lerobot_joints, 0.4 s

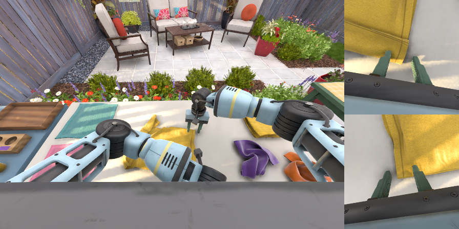R joints 93 23 -95 76 -90 80 -122, 495 -119 804, -23 6 -97, 10 99 3, 46. L joints 82 -7 -105 107 -134 96 111, 268 -101 805, 27 0 -96, -12 -99 -3, 45. Torso joints 454. Base. Head 0 52. Camera 161 0 1363, 62 0 -78, 0 -100 0
{"right_j1.pos": 93.4, "right_j2.pos": 23.1, "right_j3.pos": -95.2, "right_j4.pos": 75.6, "right_j5.pos": -89.9, "right_j6.pos": 79.9, "right_j7.pos": -122.3, "right_grip.pos": 42, "left_j1.pos": 82.4, "left_j2.pos": -7.0, "left_j3.pos": -105.0, "left_j4.pos": 106.7, "left_j5.pos": -134.3, "left_j6.pos": 95.6, "left_j7.pos": 110.6, "left_grip.pos": 41, "t1.pos": 454.0, "forward.pos": 0.0, "left.pos": 0.0, "turn_left.pos": 0.0, "pan.pos": -0.1, "tilt.pos": 51.5}

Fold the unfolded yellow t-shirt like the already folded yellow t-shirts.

{"right_j1.pos": 92.5, "right_j2.pos": 22.6, "right_j3.pos": -95.5, "right_j4.pos": 74.5, "right_j5.pos": -90.3, "right_j6.pos": 79.1, "right_j7.pos": -122.9, "right_grip.pos": 42, "left_j1.pos": 81.7, "left_j2.pos": -7.1, "left_j3.pos": -105.9, "left_j4.pos": 105.6, "left_j5.pos": -135.2, "left_j6.pos": 94.5, "left_j7.pos": 110.3, "left_grip.pos": 41, "t1.pos": 454.1, "forward.pos": 0.0, "left.pos": -0.1, "turn_left.pos": 0.0, "pan.pos": 0.1, "tilt.pos": 51.5}
